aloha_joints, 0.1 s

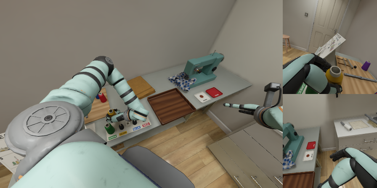R joints 74 71 -67 132 -158 94 -46, 469 -168 339, 45 59 -67, 49 -79 -36, 81, tips 13 -10 103, 18 89 104, 3 90 105. L joints 77 49 -120 121 -139 136 54, 222 361 177, 20 87 -46, 98 -21 3, 35, tips 12 -12 105, 18 -59 105, 3 -60 105. Torso joints 336. Base. Head 32 47. Camera 82 42 684, 55 36 -76, 53 -85 -2
[1.352, 0.854, -2.096, 2.109, -2.430, 2.367, 0.944, 0.43, 0.012, -0.012, 0.105, 0.018, -0.059, 0.105, 0.003, -0.060, 0.105, 1.284, 1.245, -1.168, 2.306, -2.757, 1.642, -0.798, 1.00, 0.013, -0.010, 0.103, 0.018, 0.089, 0.104, 0.003, 0.090, 0.105, 0.336, 0.000, 0.000, 0.000, 0.558, 0.819]

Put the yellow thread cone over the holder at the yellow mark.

[1.338, 0.738, -2.060, 2.145, -2.427, 2.363, 0.959, 0.25, 0.014, -0.034, 0.101, 0.017, -0.045, 0.101, 0.004, -0.052, 0.103, 1.285, 1.245, -1.168, 2.307, -2.757, 1.643, -0.798, 1.00, 0.013, -0.010, 0.103, 0.018, 0.089, 0.104, 0.003, 0.090, 0.105, 0.336, 0.000, 0.000, 0.000, 0.558, 0.819]
